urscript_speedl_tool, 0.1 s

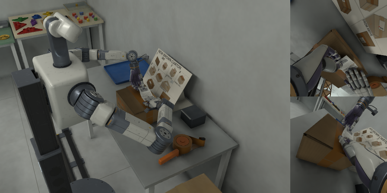R 51 1070 1281, -8 97 24, -33 -26 91, 32, tips 56 104 75, 27 144 96, 4 156 99, -18 146 96, -40 123 85. L -11 999 1447, 41 50 -76, 23 -87 -44, 0, tips 15 -40 124, 21 -55 125, 4 -55 126, -12 -49 122, -27 -52 110. Base. Camera 1154, 0 59 80, 100 0 0

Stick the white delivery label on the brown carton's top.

speedl(in_tool([0.000, 0.000, 0.000, 0.00, 0.00, 0.00]), a=5) # right
rq_move(175) # right
set_thumb([0.000, 0.000, 0.000]) # right
set_index([0.000, 0.000, 0.000]) # right
set_middle([0.000, 0.000, 0.000]) # right
set_ring([0.000, 0.000, 0.000]) # right
set_little([0.000, 0.000, 0.000]) # right
speedl(in_tool([0.000, 0.000, 0.000, 0.00, 0.00, 0.00]), a=5) # left
rq_move(210) # left
set_thumb([0.000, 0.021, 0.000]) # left
set_index([0.000, -0.033, 0.004]) # left
set_middle([0.005, -0.038, -0.004]) # left
set_ring([0.000, -0.041, -0.001]) # left
set_little([-0.005, -0.040, 0.000]) # left
set_base([0.000, 0.000, 0.00])
